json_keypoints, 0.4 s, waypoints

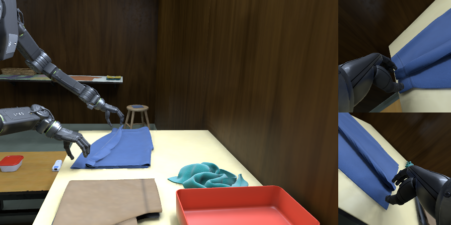R 330 -108 47, 25 -5 -97, 95 -18 26, 38, tips 12 14 105, 18 64 105, 3 65 105, -10 65 103, -23 67 92. L 532 287 48, 26 -5 -96, -95 18 -26, 39, tips 12 -14 105, 18 -65 105, 3 -65 105, -10 -65 102, -24 -67 92. Base. Camera 288 -1151 454, 34 91 -23, 94 -34 4
{"right": {"points": [299.7, -101.7, 162.8, 302.3, -102.5, 39.4, 357.3, -112.9, 54.2], "thumb": [12.1, 14.2, 104.9], "index": [17.8, 64.4, 105.4], "middle": [3.4, 64.9, 105.2], "ring": [-10.3, 65.3, 102.6], "little": [-23.3, 67.2, 91.9]}, "left": {"points": [500.7, 293.0, 163.6, 504.2, 292.5, 40.1, 559.7, 281.9, 55.6], "thumb": [12.4, -14.0, 104.7], "index": [17.7, -65.2, 105.2], "middle": [3.3, -65.2, 105.4], "ring": [-10.3, -65.4, 102.1], "little": [-23.6, -67.2, 91.9]}, "base": [0.0, 0.0, 0.000]}

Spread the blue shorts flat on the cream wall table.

{"right": {"points": [316.0, -99.4, 200.3, 293.3, -94.7, 77.5, 361.6, -107.8, 84.2], "thumb": [13.1, 7.9, 104.9], "index": [17.8, 70.8, 105.4], "middle": [3.4, 70.3, 105.2], "ring": [-10.4, 70.7, 102.6], "little": [-23.3, 72.5, 91.9]}, "left": {"points": [510.8, 280.6, 200.4, 488.1, 285.5, 77.7, 556.1, 272.7, 84.3], "thumb": [12.3, -8.4, 104.7], "index": [17.7, -70.6, 105.2], "middle": [3.3, -70.8, 105.4], "ring": [-10.3, -71.1, 102.1], "little": [-22.6, -71.9, 91.9]}, "base": [-0.2, -0.5, 0.000]}
